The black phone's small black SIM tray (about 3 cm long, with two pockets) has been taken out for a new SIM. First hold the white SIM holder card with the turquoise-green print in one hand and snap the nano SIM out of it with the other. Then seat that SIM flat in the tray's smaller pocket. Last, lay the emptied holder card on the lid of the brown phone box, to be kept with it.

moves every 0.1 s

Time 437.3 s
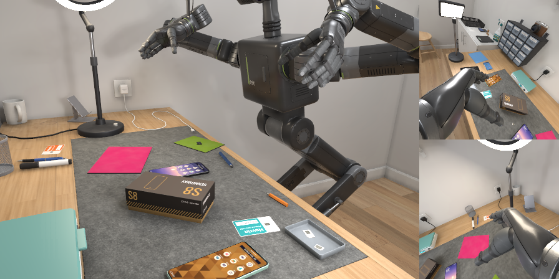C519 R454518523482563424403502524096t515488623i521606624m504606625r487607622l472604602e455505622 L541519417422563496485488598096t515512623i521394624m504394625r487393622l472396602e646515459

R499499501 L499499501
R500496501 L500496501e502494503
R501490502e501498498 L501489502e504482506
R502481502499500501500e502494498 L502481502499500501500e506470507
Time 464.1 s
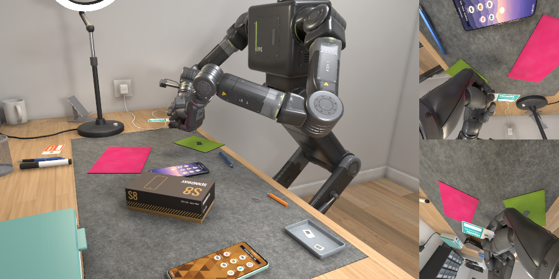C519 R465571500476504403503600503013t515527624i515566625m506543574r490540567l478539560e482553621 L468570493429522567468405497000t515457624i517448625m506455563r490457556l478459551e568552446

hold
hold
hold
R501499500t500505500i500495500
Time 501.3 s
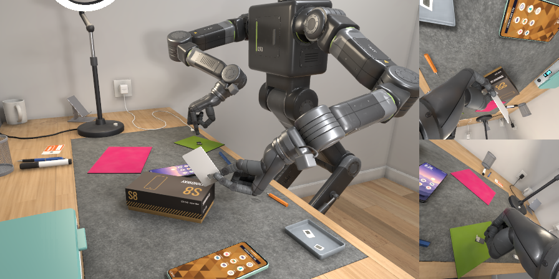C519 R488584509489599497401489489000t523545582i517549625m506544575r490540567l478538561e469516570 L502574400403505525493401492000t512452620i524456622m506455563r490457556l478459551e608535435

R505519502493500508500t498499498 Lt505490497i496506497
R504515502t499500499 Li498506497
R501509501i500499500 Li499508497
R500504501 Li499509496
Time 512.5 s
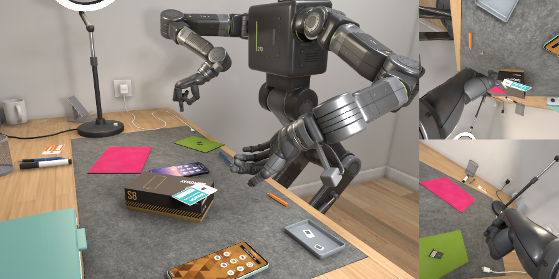C519 R473568528482598491402481490000t521544580i518548625m506544574r490540566l478539560e459495590 L511566400403514517478424438000t546426589i516429629m505443607r486434613l466426603e606528431

Lt472534493i501536497m502530457r505547451l514554461
Lt481521492i501512497m501505481l509516466
Lt493508497i500504499m500501494r500502492l503502485
Lt498503497i499500500r500500494l501500494
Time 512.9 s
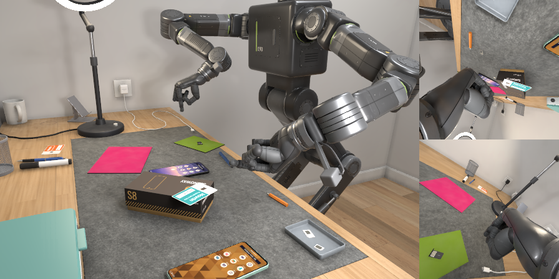C519 R473568528482598491402481490000t521544580i518548625m506544574r490540566l478539560e459495590 L511566400403514517478424438000t524454581i517450625m506456576r490460571l478461563e606528431

L499499502497503500500t498502499i500502500
L498499502490507498500t498502499
L498499503485510497500t498501500
L497499503484512497500
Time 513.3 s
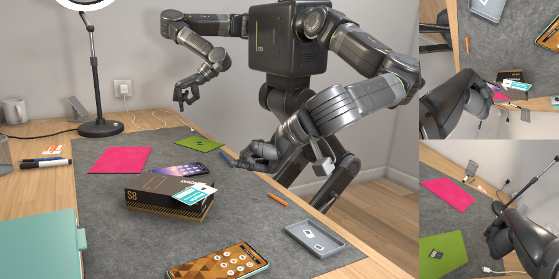C519 R473568528482598491402481490000t521544580i518548625m506544574r490540566l478539560e459495590 L510566401405520525470417453000t522456580i517452624m506457575r490460567l478461560e605526431

L498500503484512497500
L497499503484512497500
L497499503483512497500
L497499503483512497500
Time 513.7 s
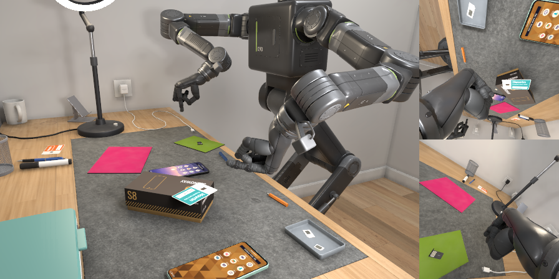C519 R473568528482598491402481490000t521544580i518548625m506544574r490540566l478539560e459495590 L509567402411529534461411475000t521456581i517452624m506457575r490460567l478461560e603524429

L497498502484512497500
L497497502484512498500
L497497501484513498500
L497498501484513498500
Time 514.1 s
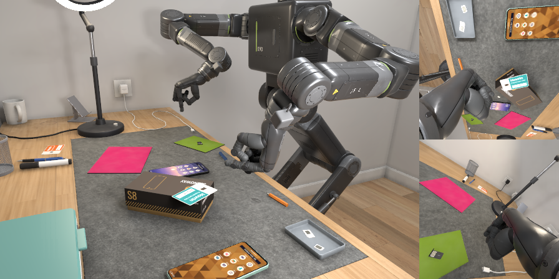C519 R473568528482598491402481490000t521544580i518548625m506544574r490540566l478539560e459495590 L508567403419541542457410504000t521456581i517452624m506457575r490460567l478461560e602523428

L496497501485513498500
L496497501484513498500
L496497501484513498500
L496497501484513498500
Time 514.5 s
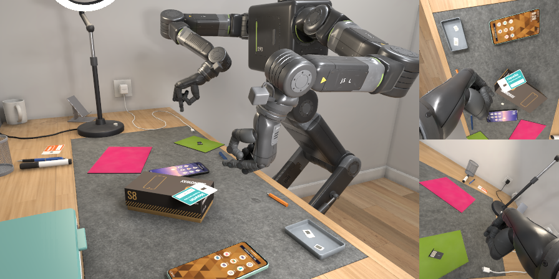C519 R473568528482598491402481490000t521544580i518548625m506544574r490540566l478539560e459495590 L507567403428553546458415531000t521456581i517452624m506457575r490460567l478461560e600522428

L496497501485513498500
L496497500485513498500
L496498500485513498500
L495498501485513498500
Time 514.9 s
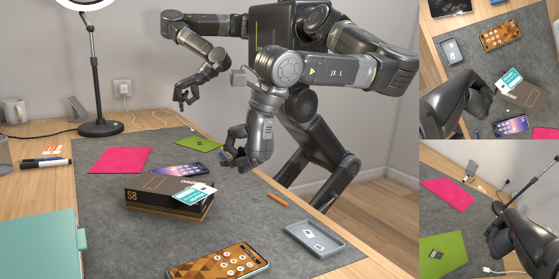C519 R473568528482598491402481490000t521544580i518548625m506544574r490540566l478539560e459495590 L506567402439564546464426556000t521456581i517452624m506457575r490460567l478461560e598521427

L495497501484513498500
L495497501484513498500
L496497500484512498500
L495498500485512498500
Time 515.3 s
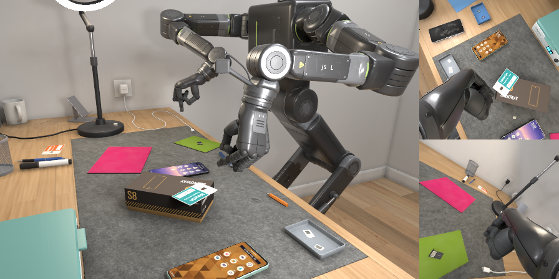C519 R473568528482598491402481490000t521544580i518548625m506544574r490540566l478539560e459495590 L504567402449576540474441577000t521456581i517452624m506457575r490460567l478461560e597521427

L495497500484513498500
L495497501484513498500
L494497501484513498500
L494498501484512498500
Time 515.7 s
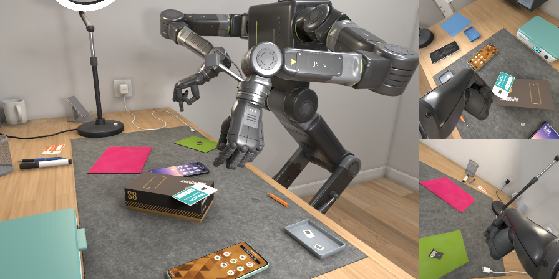C519 R473568528482598491402481490000t521544580i518548625m506544574r490540566l478539560e459495590 L502567401458585531489461591000t521456581i517452624m506457575r490460567l478461560e597521427

L494498501484512497500
L494498501484512497500
L494498501484511497500
L494498501483511497500
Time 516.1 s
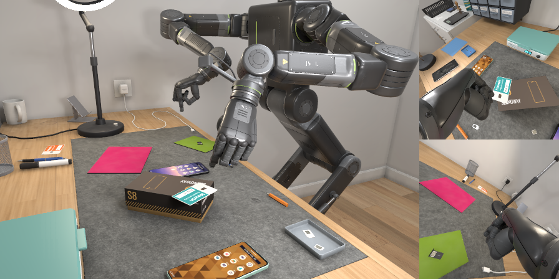C519 R473568528482598491402481490000t521544580i518548625m506544574r490540566l478539560e459495590 L500567400466592517504483598000t521456581i517452624m506457575r490460567l478461560e596521427

L494498502483511497500
L494499502483511497500
L494500502483511497500
L494500502483510497500
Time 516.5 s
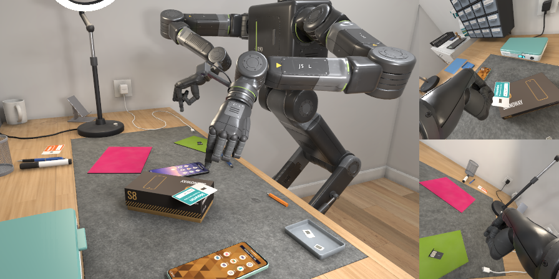C519 R473568528482598491402481490000t521544580i518548625m506544574r490540566l478539560e459495590 L497567400472596497521509597000t521456581i517452624m506457575r490460567l478461560e596523427

L494500502483510497500
L494500502482509497500
L494501503482509497500
L493501503482509497500
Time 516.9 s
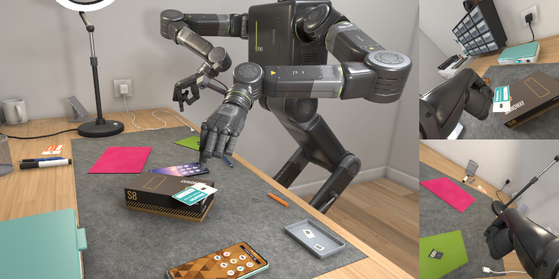C519 R473568528482598491402481490000t521544580i518548625m506544574r490540566l478539560e459495590 L495568400474594479533529590000t521456581i517452624m506457575r490460567l478461560e595525428

L494502503482508497500e497504501
L494502503481508497500
L495501503485507498500
L498501502492504499500
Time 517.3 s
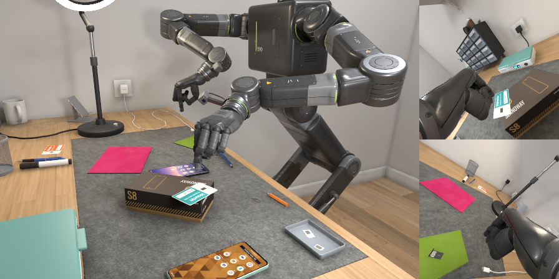C519 R473568528482598491402481490000t521544580i518548625m506544574r490540566l478539560e459496590 L492568400474587459545549575000t521456581i517452624m506457575r490460567l478461560e594527429

L500501501497501499500
hold
hold
hold
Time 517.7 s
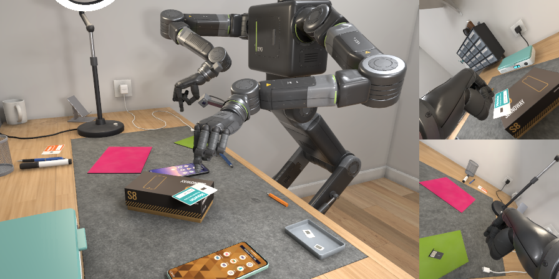C519 R473568528482598491402481490000t521544580i518548625m506544574r490540566l478539560e459496590 L492569400475587457545549574000t521456581i517452624m506457575r490460567l478461560e594528429

L496512498
L493525495
L494528496
L497518498
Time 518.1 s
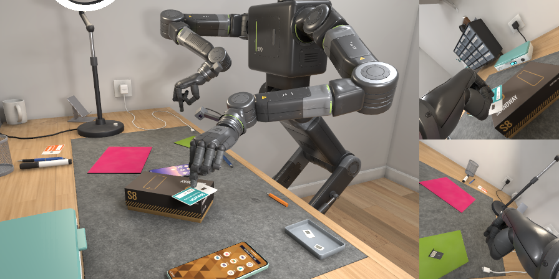C519 R473568528482598491402481490000t521544580i518548625m506544574r490540566l478539560e459496590 L490578398475587458545549574000t521456581i517452624m506457575r490460567l478461560e591532431

L499510500
L500505501
L499501503i500502500
L497501506
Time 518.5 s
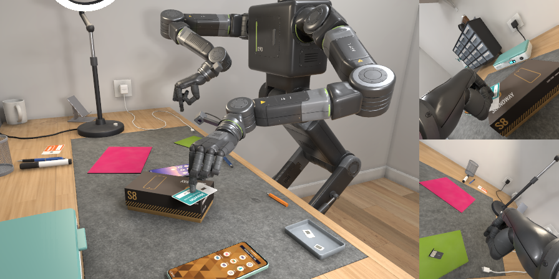C519 R473568528482598491402481490000t521544580i518548625m506544574r490540566l478539560e459495590 L489580398475587457545550574000t521456581i517452625m506457575r490460567l478461560e591534431

L493500509i500501500
L491500512
L489500513
L490500513
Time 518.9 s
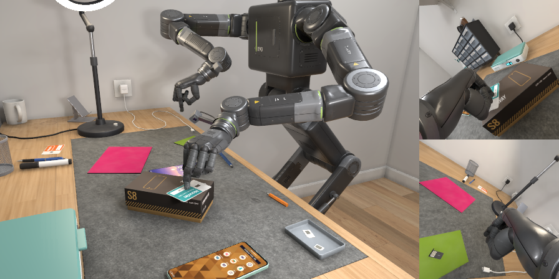C519 R473568528482598491402481490000t521544580i518548625m506544574r490540566l478539560e459496590 L486580401475587457545550574000t521456581i517451625m506457575r490460567l478461560e588536433

L491500512
L494500509
L496500506
L499500503i500503499
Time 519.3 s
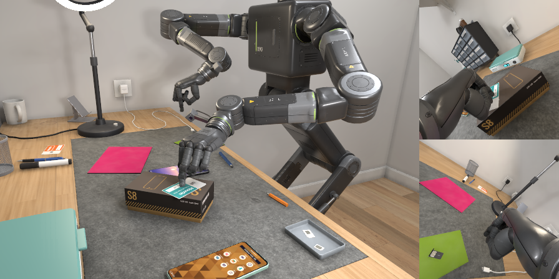C519 R473568528482598491402481490000t521544580i518548625m506544574r490540566l478539560e459496590 L483580405475587457545550574000t521456581i517451625m506457575r490460567l478461560e585538434

hold
hold
L501494501
L503485503i501503499e503491495
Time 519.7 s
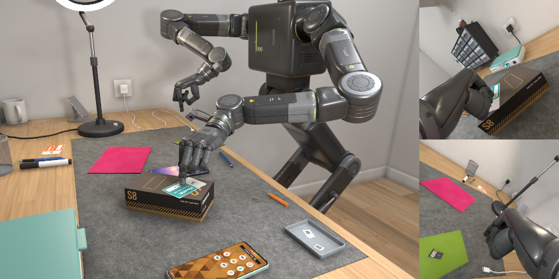C519 R473568528482598491402481490000t521544580i518548625m506544574r490540566l478539560e459496590 L484579405475587458545549574000t521456581i517453624m506457575r490460567l478461560e585538433

L512472509e511483491
L522462516i500499500
L528458520
L528459519
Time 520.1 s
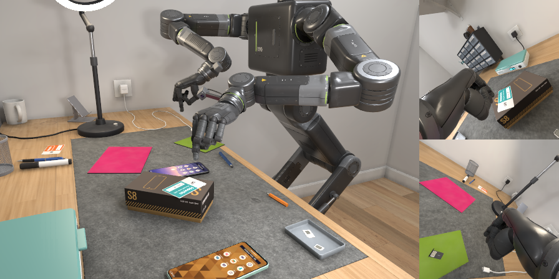C519 R473568528482598491402481490000t521544580i518548625m506544574r490540566l478539560e459496590 L492564411474587457545550574000t521456581i518453624m506457575r490460567l478461560e591530430

L519472513
L509485507
L503495503
hold
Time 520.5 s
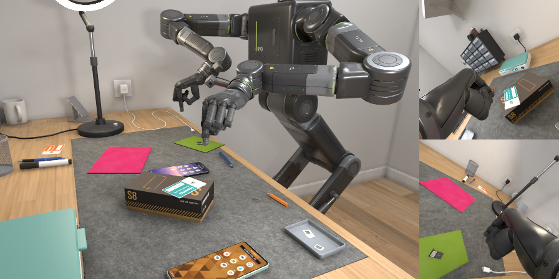C519 R473568528482598491402481490000t521544580i518548625m506544574r490540566l478539560e459496590 L496559413475587458545549574000t521456581i517453624m506457575r490460567l478461560e595526428

hold
hold
hold
hold
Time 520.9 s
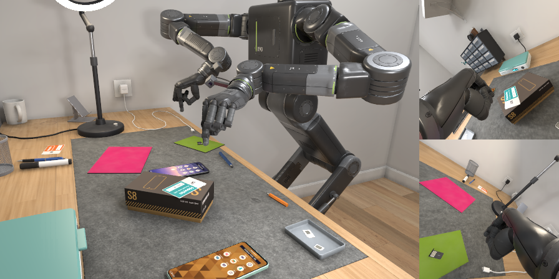C519 R473568528482598491402481490000t521544580i518548625m506544574r490540566l478539560e459496590 L496559413475587458545549574000t521456581i517453624m506457575r490460567l478461560e595526428

hold
hold
hold
hold
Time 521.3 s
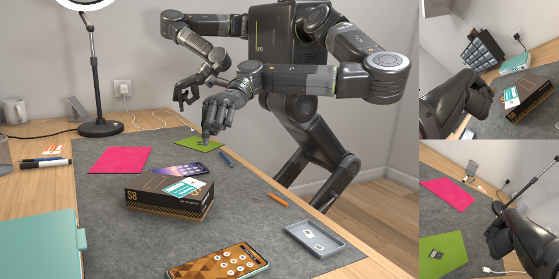C519 R473568528482598491402481490000t521544580i518548625m506544574r490540566l478539560e459496590 L496559413475587458545549574000t521456581i517453624m506457575r490460567l478461560e595526428

hold
hold
hold
hold
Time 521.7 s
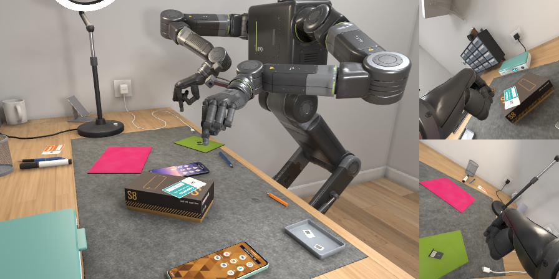C519 R473568528482598491402481490000t521544580i518548625m506544574r490540566l478539560e459496590 L496559413475587458545549574000t521456581i517453624m506457575r490460567l478461560e595526428

hold
hold
hold
hold
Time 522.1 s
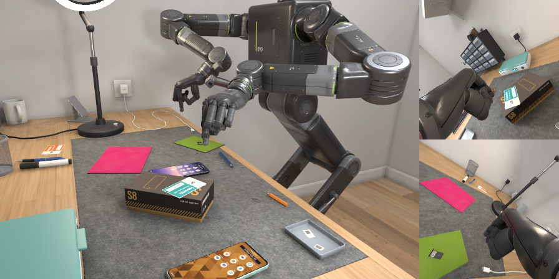C519 R473568528482598491402481490000t521544580i518548625m506544574r490540566l478539560e459496590 L496559413475587458545549574000t521456581i517453624m506457575r490460567l478461560e595526428

done
